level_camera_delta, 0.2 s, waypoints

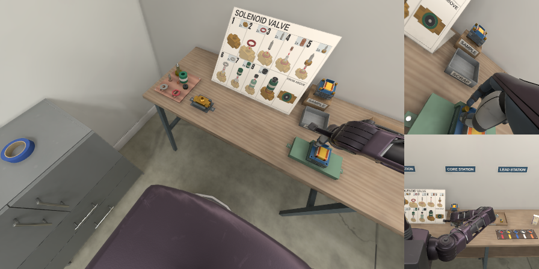R 407 480 242, 0 100 0, 70 0 72, 6, tips 13 26 104, 13 53 105, 5 37 54, -9 35 49, -18 34 44. Base. Camera 1236, 0 87 50, 100 0 0

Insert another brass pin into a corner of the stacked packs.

R500500500500500500501t500498500i499500500m500500505r500499505l500498503 B500500500
